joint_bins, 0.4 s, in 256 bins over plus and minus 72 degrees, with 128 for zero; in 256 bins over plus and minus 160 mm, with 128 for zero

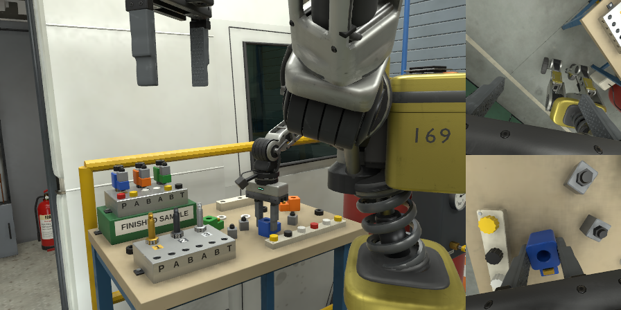R joints 85 74 -119 132 -116 66 -6, 277 -278 30, 0 0 -100, 94 -35 0, 37. L joints 16 129 27 126 -33 96 -136, 225 257 412, 0 0 -100, 0 -100 0, 110. Torso joints 446. Base. Camera 0 643 391, 37 -91 -17, -93 -37 -2

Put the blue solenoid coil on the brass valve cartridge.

129 129 129 129 130 130 128 63 128 128 128 128 128 128 128 255 128 128 128 128
